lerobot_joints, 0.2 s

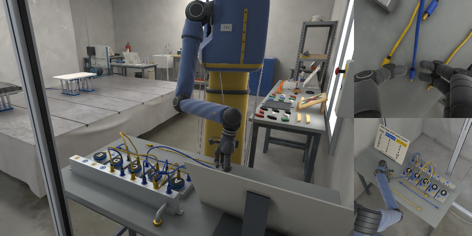R joints 20 8 -42 90 45 -109 163, 711 -51 24, 2 -11 -99, -98 -20 0, 25, tips 0 -24 159, 15 23 160, -15 23 160. Torso joints 925. Base. Camera 1641 -108 605, -93 -15 -34, -16 99 0
{"j1.pos": 20.5, "j2.pos": 8.3, "j3.pos": -41.9, "j4.pos": 90.3, "j5.pos": 45.0, "j6.pos": -109.3, "j7.pos": 163.0, "grip.pos": 16, "thumb_x.pos": 0.0, "thumb_y.pos": -24.3, "thumb_z.pos": 158.7, "index_x.pos": 15.2, "index_y.pos": 22.8, "index_z.pos": 160.1, "middle_x.pos": -15.2, "middle_y.pos": 22.8, "middle_z.pos": 159.9, "t1.pos": 924.7, "forward.pos": 0.0, "left.pos": 0.0, "turn_left.pos": 0.0}

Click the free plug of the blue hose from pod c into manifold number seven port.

{"j1.pos": 19.9, "j2.pos": 7.8, "j3.pos": -41.5, "j4.pos": 89.1, "j5.pos": 45.2, "j6.pos": -107.6, "j7.pos": 162.4, "grip.pos": 16, "thumb_x.pos": 0.0, "thumb_y.pos": -23.8, "thumb_z.pos": 158.6, "index_x.pos": 15.2, "index_y.pos": 22.8, "index_z.pos": 160.0, "middle_x.pos": -15.2, "middle_y.pos": 23.4, "middle_z.pos": 160.0, "t1.pos": 924.7, "forward.pos": 0.0, "left.pos": 0.0, "turn_left.pos": 0.0}
